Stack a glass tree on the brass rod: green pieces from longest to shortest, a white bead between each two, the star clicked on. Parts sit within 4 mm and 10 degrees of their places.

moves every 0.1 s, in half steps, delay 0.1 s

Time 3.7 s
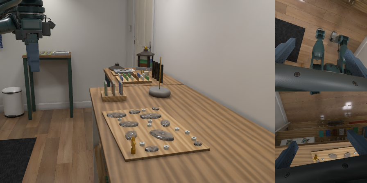C514 R430532430500600500466500594110e442489357 L400539497501600500534500406110e362503560

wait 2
R504500500500504500500
R509502499503512499500
R516504498503520497500
R522508498503526497500
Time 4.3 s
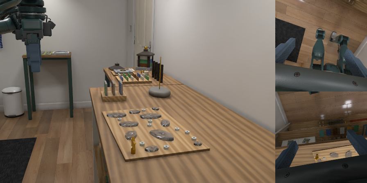C514 R432533430502600501473499596110e442489356 L400539497501600500534500406110e362503560

R529508498505534498500e501516487
R536510497508542497500e500522483
R543512494508550497500e500524478
R548514489508556497500
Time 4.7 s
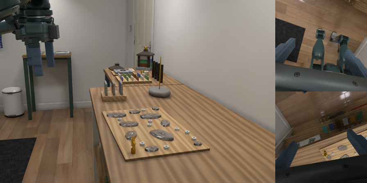C514 R438535429504600505498495600110e442492353 L400539497501600500534500406110e362503560

R553516485510564496500
R557518482510568496500e494524472
R563522476510574496500e494528472
R568524469513580494500e490528470
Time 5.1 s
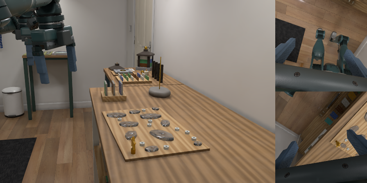C514 R450538426510599509544488589110e441497348 L400539497501600500534500406110e362503560

R569526463513584494500e486526464
R570528455513586494500e485528466
R573530447514590493500
R571532440514592493500
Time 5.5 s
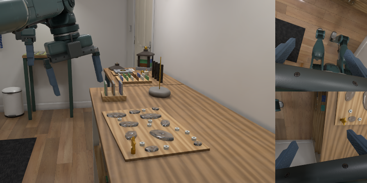C514 R465544417520598509587478544110e439503341 L400539497501600500534500406110e362503560

R569534430516594491500
R567536423515596489500
R562538415515596489500
R558536409516594487500
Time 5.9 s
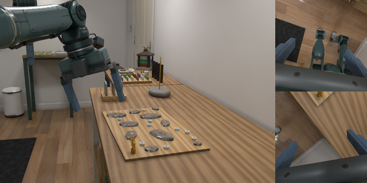C514 R479551402531595502592471475110e434508333 L400539497501600500534500406110e362503560

R552536402516594483500
R545534397514592480500
R540532395514588480500
R534528393513584477500
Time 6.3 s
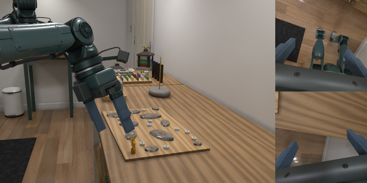C514 R490559380540591489550468420110e427512325 L400539497501600500534500406110e362503560

R526526392512580475500
R519524393512576475500
R513520397510570474500
R509516402508564473500
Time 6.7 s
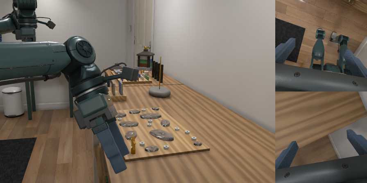C514 R495565357544585473492474404110e420515319 L400539497501600500534500406110e362503560

R505514407507560473500
R500510414506554474500
R497508421505548476500
R497506428504542478500
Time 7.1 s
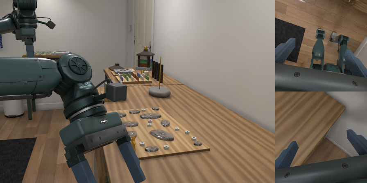C514 R496567338545579458448484416110e414516315 L400539497501600500534500406110e362503560

R495504438504534480500
R494502446501528481500
R494500457502522484500
R495500468501518487500
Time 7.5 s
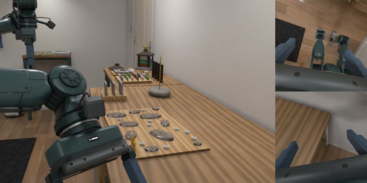C514 R495568324545572448427497432110e408516312 L400539497501600500534500406110e362503560

R496500479501512492500
R499500487500508496500
hold
R500500500
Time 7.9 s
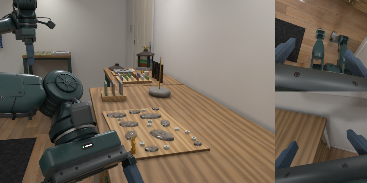C514 R494568321545571445422500437110e407516311 L400539497501600500534500406110e362503560

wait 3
B501501500
B502504500
B504507501
B506511501
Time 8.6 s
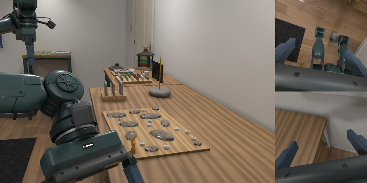C514 R494568321545571445422500437110e408516312 L400539497501600500534500406110e362503560

B508514501
B510516501
B511518501
B512521501
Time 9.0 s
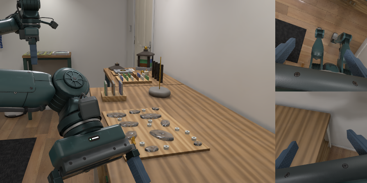C514 R496568328545571445423500437110e409516318 L401539504501600500534500406110e363503567

B514524501
B516526502
B517528502
B517530502
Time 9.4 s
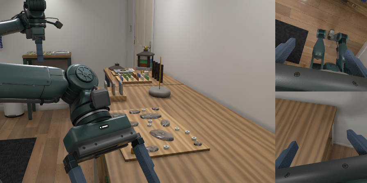C514 R498568340545571445423500436110e412516330 L403539516501600500535500406110e365503578

B519533502
B520535502
B521536502
B521536502
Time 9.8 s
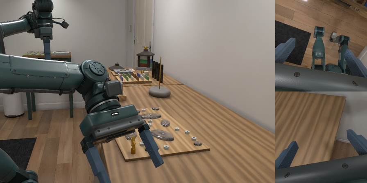C514 R502568357545571446423500436110e415516346 L405539532501600500535500406110e366503594

B522538503
B523539503
B523540503
B523540502
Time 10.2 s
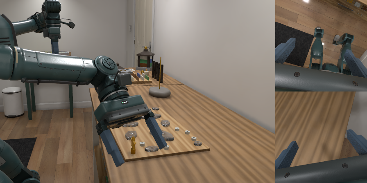C514 R506568377546571446424500435110e419516365 L407539551501600500536500407110e368503613

B524540502
B524540503
B523540503
B523539502
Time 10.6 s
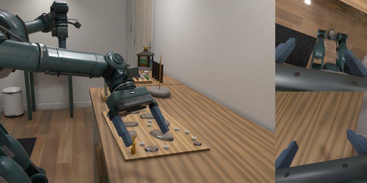C514 R510568398546571446424500435110e423516386 L410539571501600500537500407110e371503633

B523538502
B522538503
B521537503
B521536502
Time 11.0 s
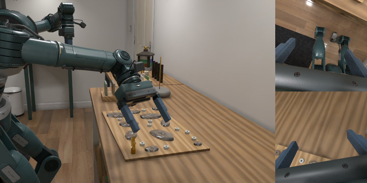C514 R513568418547571447425500434110e427516405 L413539591501600500537500407110e373503652

B520534502
B519532502
B518530502
B517529502
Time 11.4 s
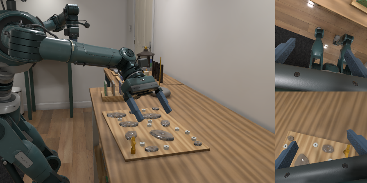C514 R516568436547571447425500434110e430516423 L414539608501600500538500408110e374503669

B515527502
B514524501
B512521501
B511518501
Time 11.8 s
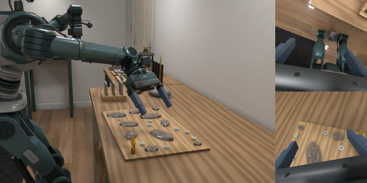C514 R518568450547571447425500433110e432516436 L416539622501600500538500408110e375503682

B509516501
B508513501
B506510501
B504507501
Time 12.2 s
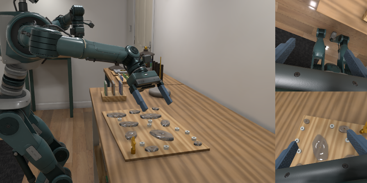C514 R520568459547571447426500433110e433516445 L416539630501600500539500408110e376503690

B503504500
hold
hold
hold
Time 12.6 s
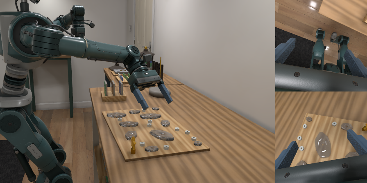C514 R520568461547571447426500433110e434516447 L417539632501600500539500408110e376503693

hold
hold
hold
R503510499500500500460
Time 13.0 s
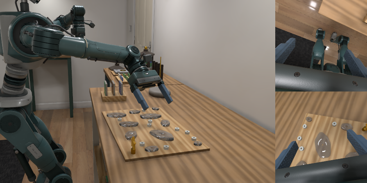C514 R520568461547571447426500433110e434516447 L417539632501600500539500408110e376503693

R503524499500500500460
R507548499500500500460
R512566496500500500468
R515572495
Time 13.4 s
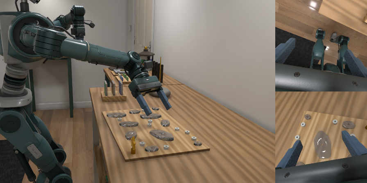C514 R522575461547571447426500433084e435517448 L417539632501600500539500408110e376503693

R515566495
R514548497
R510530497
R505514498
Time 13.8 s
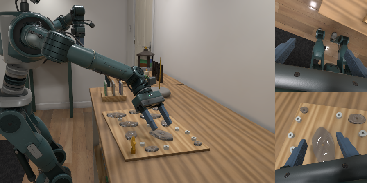C514 R525588460547571447425500433066e440520451 L417539632501600500539500408110e376503693

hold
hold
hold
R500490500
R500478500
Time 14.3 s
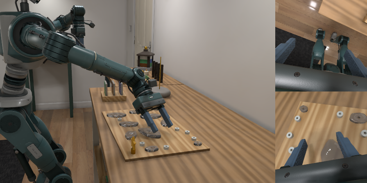C514 R525589460547571447426500433066e441521452 L417539632501600500539500408110e376503693

R500460500
R499444502
R489432511
R480430522
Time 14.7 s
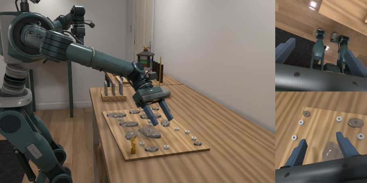C514 R525581460547571447426500433066e439519450 L417539632501600500539500408110e376503693

R473440530
R471456534
R477474525
R484486517
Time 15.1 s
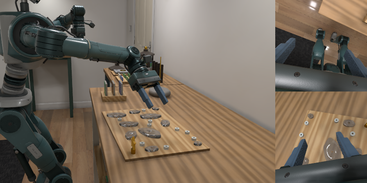C514 R520568466547571447426500433066e436517448 L417539632501600500539500408110e376503693

R493494508
hold
hold
hold
